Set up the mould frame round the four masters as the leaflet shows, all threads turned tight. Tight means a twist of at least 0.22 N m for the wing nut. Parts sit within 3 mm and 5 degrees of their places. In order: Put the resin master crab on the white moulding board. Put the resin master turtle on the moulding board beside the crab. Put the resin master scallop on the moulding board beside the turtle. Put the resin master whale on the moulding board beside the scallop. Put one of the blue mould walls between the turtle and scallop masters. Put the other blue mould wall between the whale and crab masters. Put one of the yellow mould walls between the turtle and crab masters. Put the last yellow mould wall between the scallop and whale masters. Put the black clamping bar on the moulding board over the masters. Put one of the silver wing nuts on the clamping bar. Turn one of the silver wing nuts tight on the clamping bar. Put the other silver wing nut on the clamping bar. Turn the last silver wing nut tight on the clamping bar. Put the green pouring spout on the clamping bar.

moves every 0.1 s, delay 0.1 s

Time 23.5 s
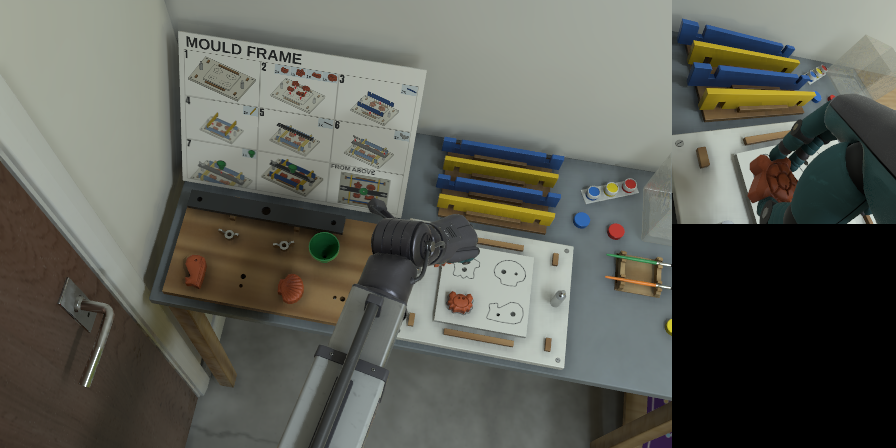C566 R544807375498600500589501545031t515524622i524569623m506572623r492528564l483531556e512752335

R528526503499526498500
R517525502499515498500
R508519501499507499500
R502511501
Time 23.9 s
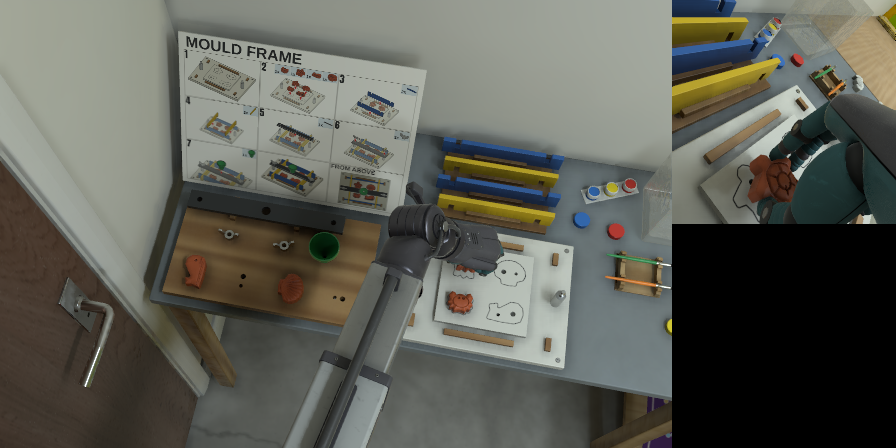C566 R555817376500600500599500513031t515524622i524569623m506572623r492528564l483531556e519761346

R500505500
R500502500
hold
hold
R500502501500501500500
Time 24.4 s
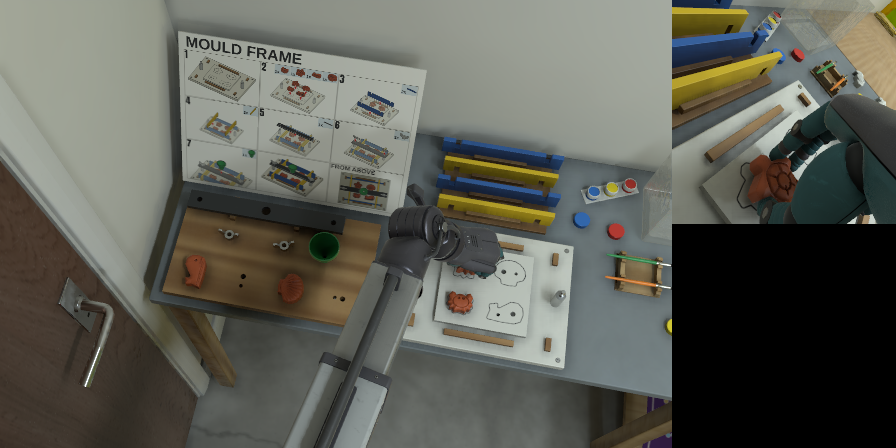C566 R555819376500600500599500513031t515524622i524569623m506572623r492528564l483531556e519764346

R500503501
R500504500501502499500
R501505500
R501506501
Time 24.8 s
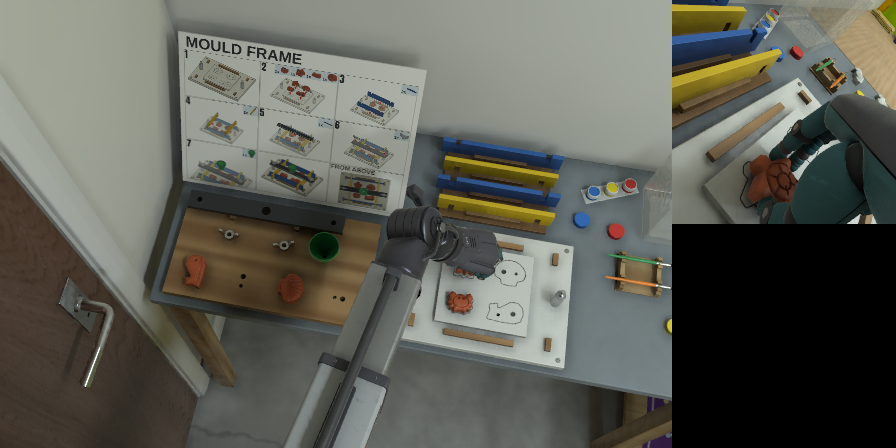C566 R555821376501600500599499510031t515524622i524569623m506572623r492528564l483531556e519765347

R500506501
R500505500
R501503500
hold
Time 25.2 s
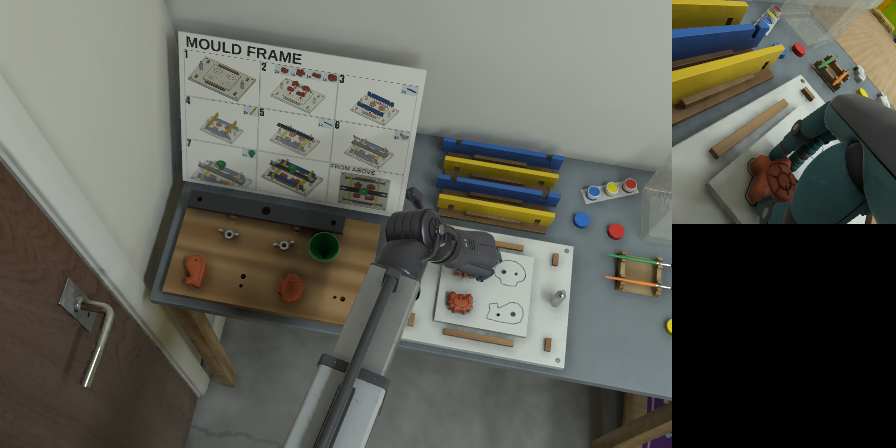C566 R555823376501600501599499510031t515524622i524569623m506572623r492528564l483531556e518767347

hold
Rt501511497i499494499m500494498
Rt500499500i500501500m500501500r500500501
Rr500500501
Rm500501500r500500499
Rt500499500i500501500m500501500r500500499
R500501501m500501500
Rt500495500i499505500m500505500r500500501
R500500500t500496500m500503500r500500502l500500502
R500498500t500492500i499507500m501506500r499501505l500500506
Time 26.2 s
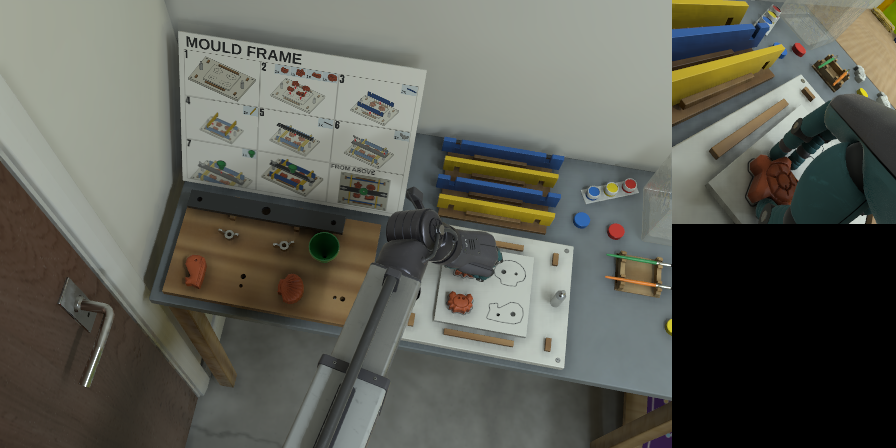C566 R555823376501600501599499510037t515522622i525573623m506575623r492528565l483531556e519767347

R499492500t500491500i500507500m501506500r499501506l500500508
R494483500500501500500t500491500i500509500m500509500l499500505
R485476499500502500500t500493500i500508500m500508500r500501503l500500506
R472472497500503500500m500504500r500501503l500500505
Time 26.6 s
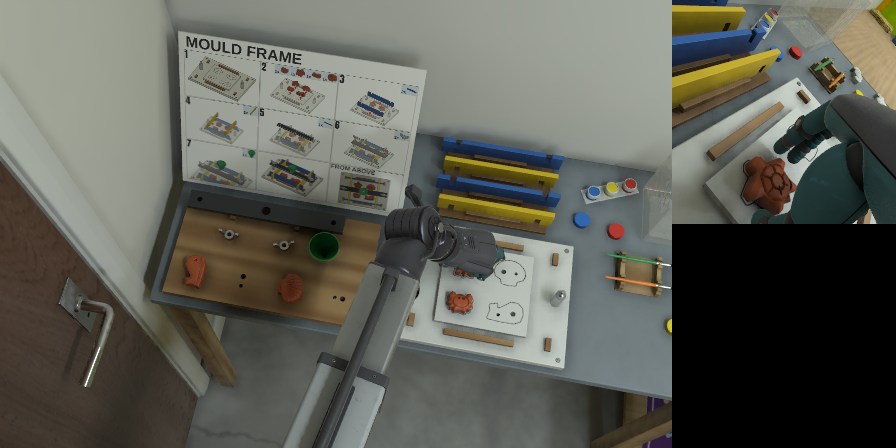C566 R554819376501600501600499510055t515512622i524582623m506583623r492529572l483531563e517764347

R460474495499504501500r500501503l500500505
R450482493499505501500r500501503
R445490493500506500500r500501503
R441496493500507501500l500501502
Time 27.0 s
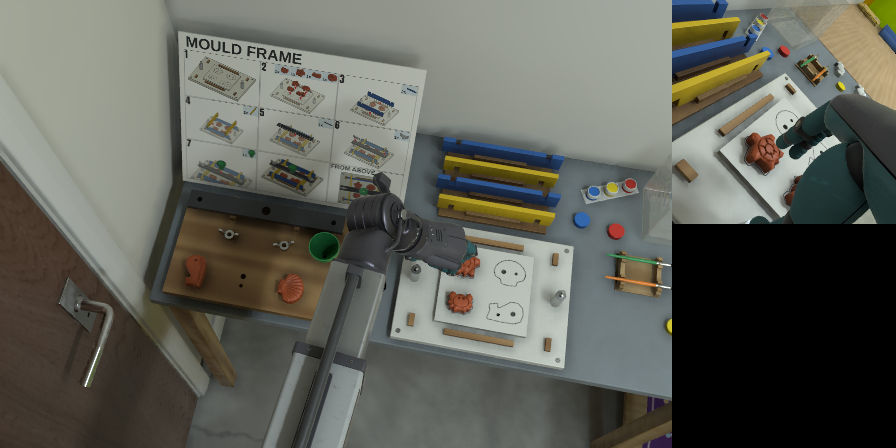C566 R537808374501600501600499504064t515508622i524587623m506587623r492531576l482531568e503755345

R441500493499507501500
R440501493499506501500l500501502
R440502493499506502500
R440503493499506502500
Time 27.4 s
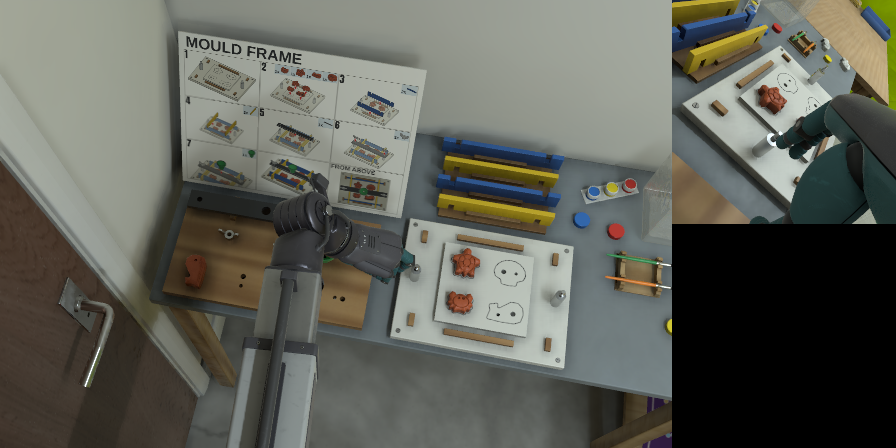C566 R511807370502600501600498494064t515508622i524587623m506587623r492531578l482532570e481754343

R443506493499506501500
R449513493499506501500
R457517495499505501500
R470516497499503502500
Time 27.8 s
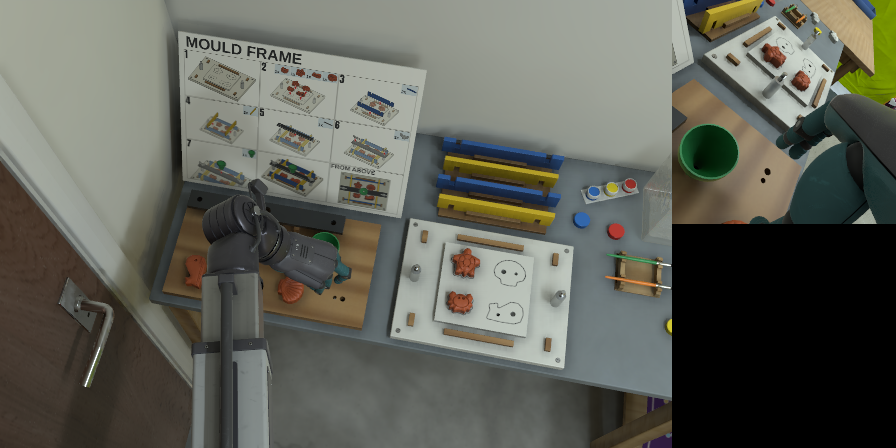C566 R486810366501600500599499485064t515508622i524587623m506587623r492531579l482532570e460756342

R483513498499502502500
hold
hold
R501500501
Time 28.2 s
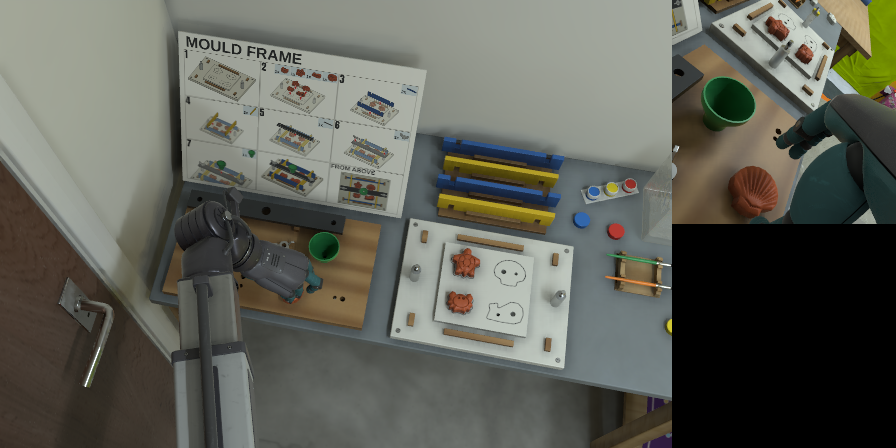C566 R477815365501600500598499481064t515508622i524587623m506587623r492531579l482532570e453760343

hold
hold
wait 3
R501505501t500502500i500501500m500497500
R502509500t500504500i500499500m500495500
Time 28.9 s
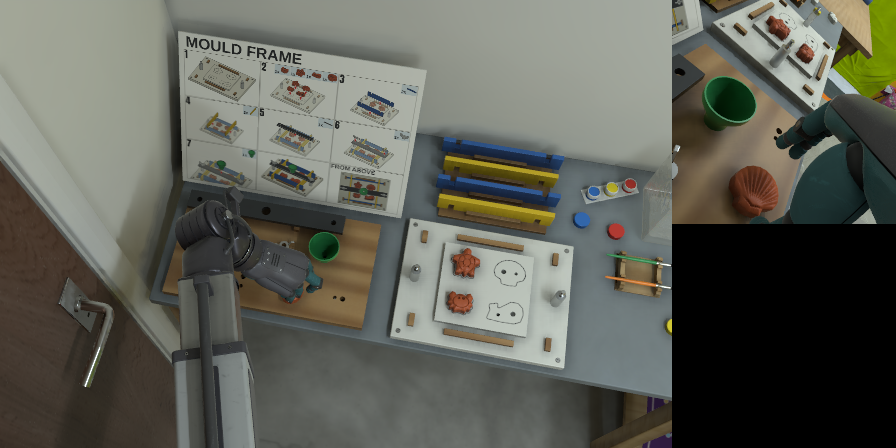C566 R477815365500600500598500481064t515508622i524587623m506587623r492531579l482532570e453760343

R502513500t500504500m500495500
R502516500500501499500t500504500i500498500m500495500
R501516500i500497500m500494500
R501514500t500502500i500497500m500494500
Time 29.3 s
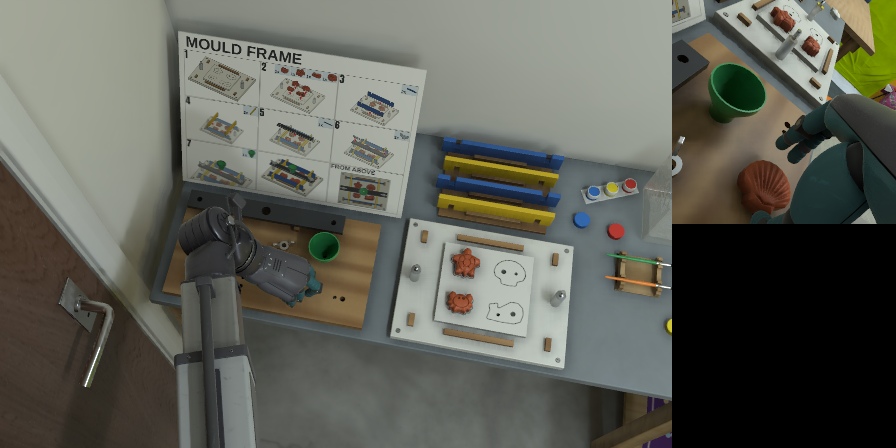C566 R478821365501600500598499480056t515513622i524585623m506581623r492531579l482532570e453765343

R501510500t500502500i500497500m500494500
R501507501t500502500i500497500m500494500
R501504501t500503500m500494500
Ri500497500m500499500
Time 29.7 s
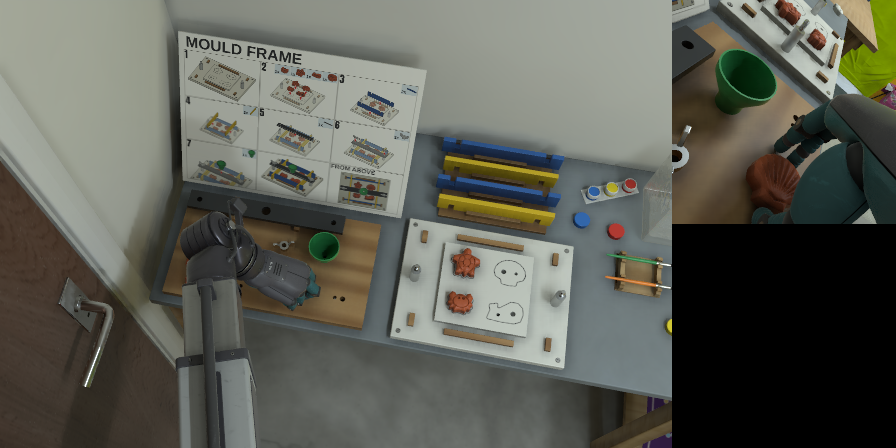C566 R478825365501600500598499480048t515515622i524581623m506574623r492531579l482532570e453769343

Rt500504500
Rt500504500i500498500
Rt500505500i500498500
Ri500498500
Ri500497500
Rt500505500i500494500
R501502500500500500500i500493500
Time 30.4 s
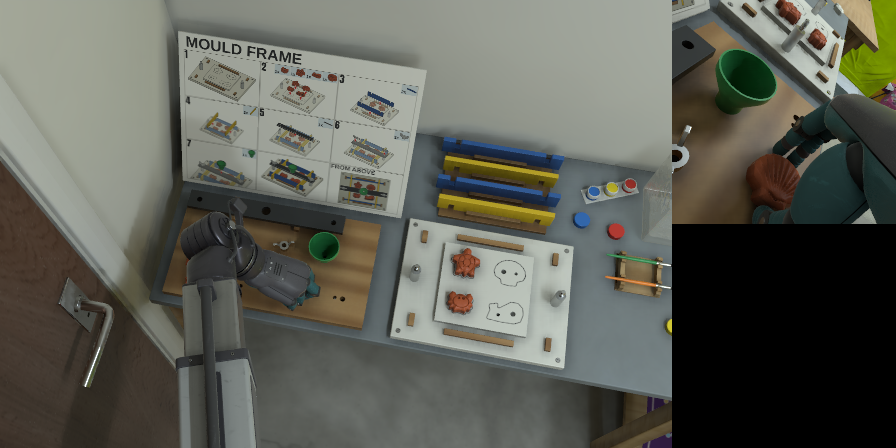C566 R477825365501600500598499480044t515516622i524577623m506574623r492531579l482532570e453769343

Rt500505500i500492500
Rt500505499i500496499m500496499r500500499
R501500501t501514497i499492499m500492498r500499496l501500498
R501496501t502522495i498489498m500488497l502499496
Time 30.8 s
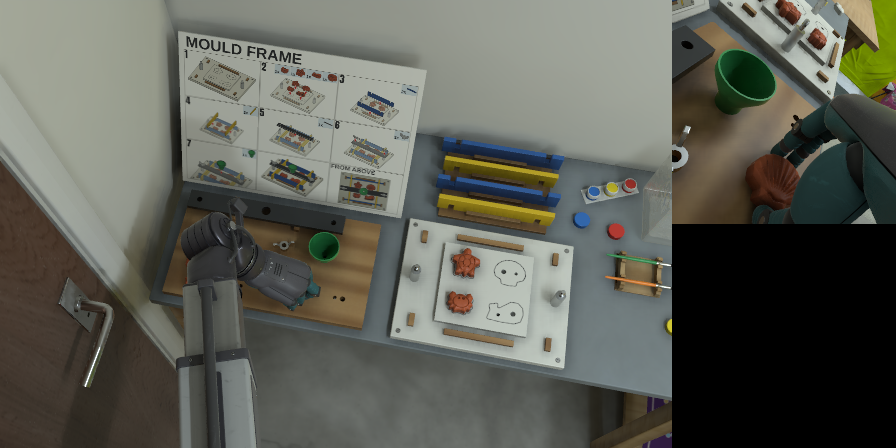C566 R478825365500600500598500480041t515517622i524573623m506574623r492531578l482532570e454768343

R503487501500499500500t502523494i498488498m499488496r500499496
R506478500500497500500t502523494i498487498m499487496r500499496l502499496
R516470501500493500500r500499496l501499496
R528466502500488500500r500499496l501499496
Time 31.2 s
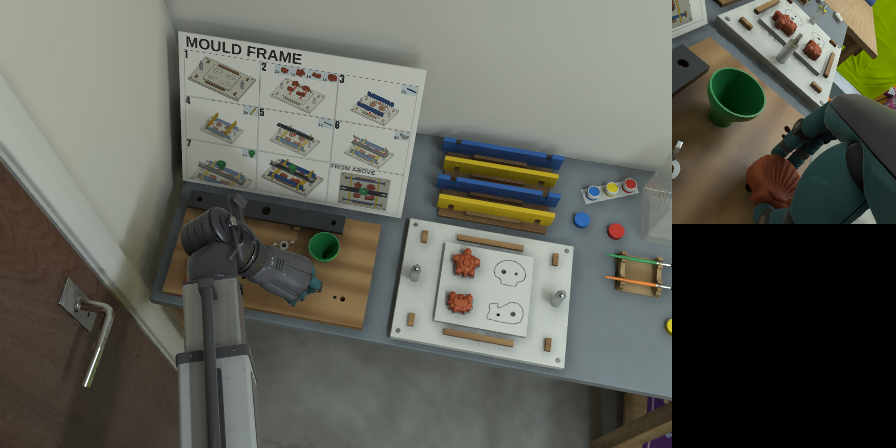C566 R479818365500600500599500484039t515518622i523572623m506572623r492530574l483531565e454764343

R540470503500482500500m500488497r500499496l501499496
R549476503500478500500r500499496l501500497
R555485504500475500500r500499496
R558494504501473499500r500499496l500501498
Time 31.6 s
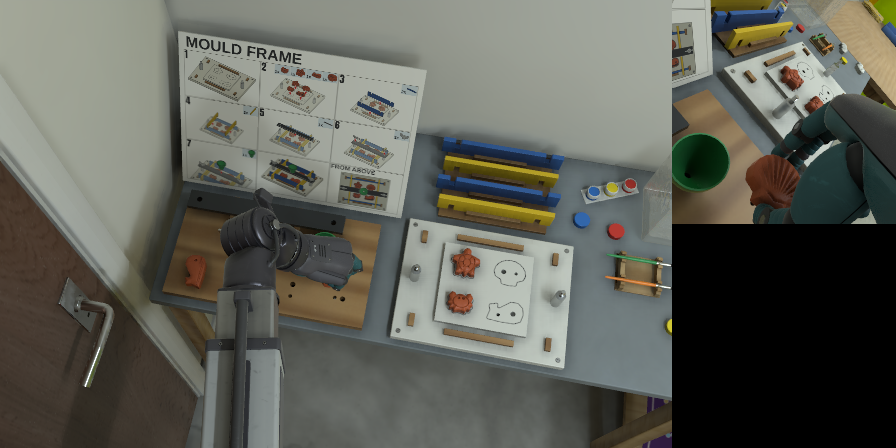C566 R497805367500600499599501513039t515518622i523572623m506572623r492529570l484530560e469753336

R560498504501472499500
R560500504501472500500t501524494r500500496l500501499
R561500505501472500500
R562500504501472499500r500500497l500501499
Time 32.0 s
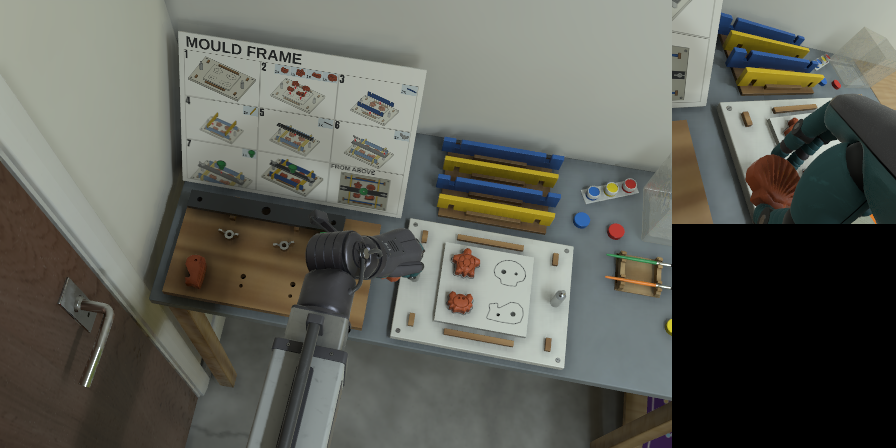C566 R523805369499600499585501553039t515518622i523572623m506572623r492528566l483531558e493751328

R561500504501472499500
R562500504501472500500
R560502505501473500500t502523494m500488496r499501498
R558506505502474500500
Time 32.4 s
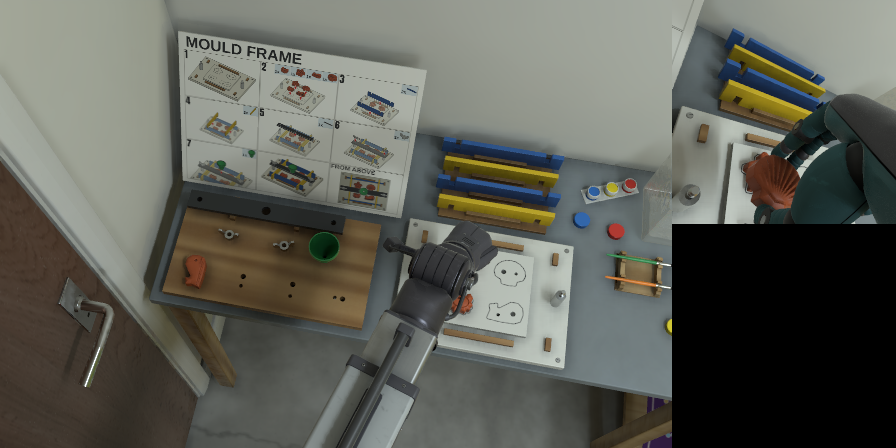C566 R550804370500600499555501583039t514518622i523572623m506572623r492528565l483531557e522751324

R553514504501476500500
R546522504501480500500
R532526503501486500500
R519526501501491500500
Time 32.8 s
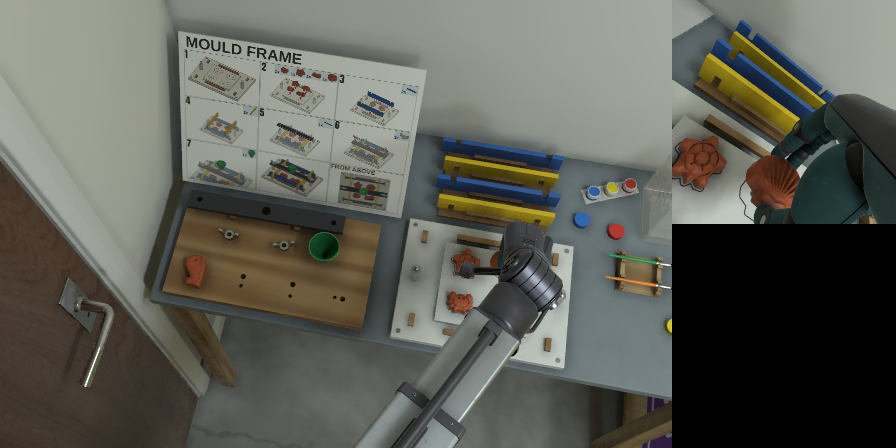C566 R571812372500600500525501597039t514518622i523572623m506572623r492529564l483531556e550756325

R508518501500496499500
R503511501
R500505501500500500500
hold
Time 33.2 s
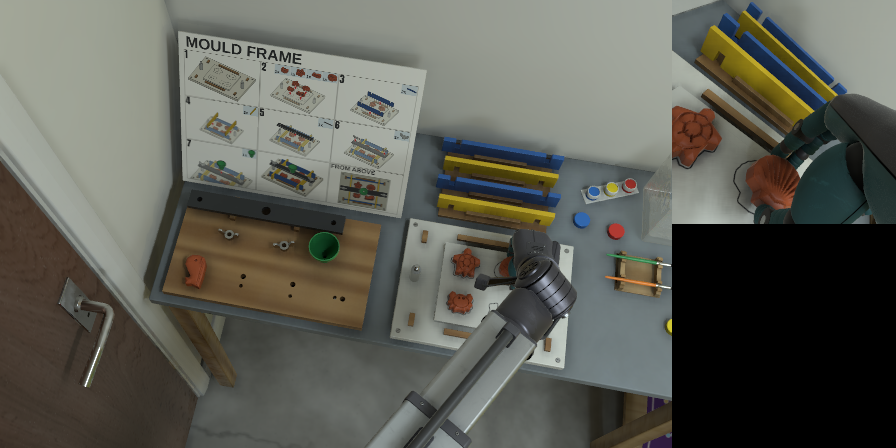C566 R575819372500600500519500598039t514518622i523572623m506572623r492529564l483531556e557763326

hold
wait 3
R499500501
hold
hold
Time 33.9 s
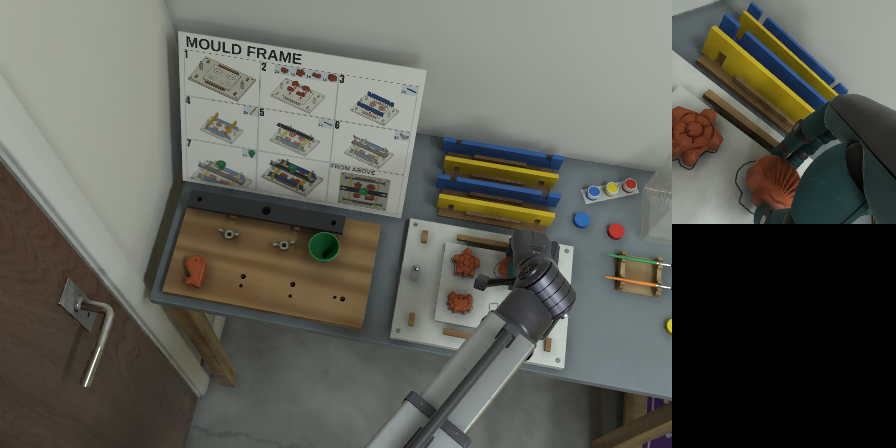C566 R574819372500600500519500598039t514518622i523572623m506572623r492529564l483531556e557764326

hold
R500501501501500501500
R500503501503499501500
R500505501503499502500
R500505501502499502500
